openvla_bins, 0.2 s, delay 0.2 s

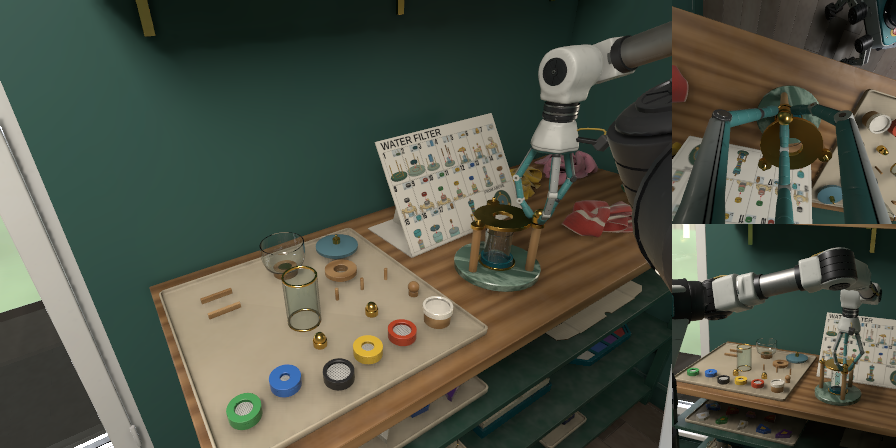R 429 -18 874, 6 88 47, -96 18 -23, 21, tips 0 -16 199, 15 9 199, -15 9 199. Base. Camera 575, -6 -88 -47

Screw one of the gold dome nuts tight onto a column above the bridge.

128 128 127 132 189 160 10 128 128 128 128 128 128 128 128 128 128 128 128
